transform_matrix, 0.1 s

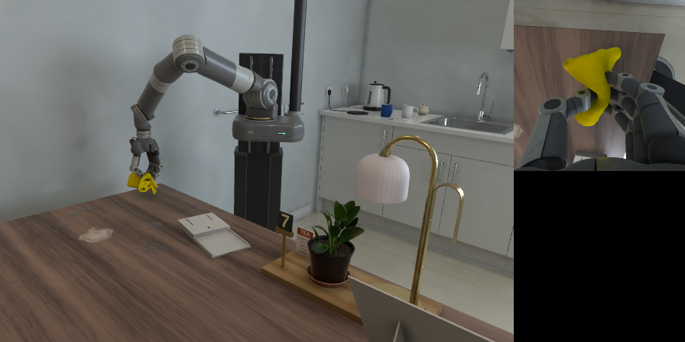R 109 -481 87, 0 0 -100, -73 68 0, 13, tips 0 -14 173, 30 14 176, 0 22 178, -30 13 176. Base. Camera 1709 11 616, -96 -1 -29, -2 100 3
matrix: -0.679 -0.734 0.001 0.109 -0.734 0.679 -0.004 -0.481 0.002 -0.003 -1.000 0.087; gripper: 0.013; thumb: 0.000 -0.014 0.173; index: 0.030 0.014 0.176; middle: 0.000 0.022 0.178; ring: -0.030 0.013 0.176
base: 0.000 0.000 0.000

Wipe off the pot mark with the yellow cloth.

matrix: -0.678 -0.735 0.002 0.156 -0.735 0.678 -0.002 -0.500 0.000 -0.003 -1.000 0.097; gripper: 0.000; thumb: 0.000 0.005 0.164; index: 0.030 0.006 0.173; middle: 0.000 0.004 0.172; ring: -0.030 0.006 0.173
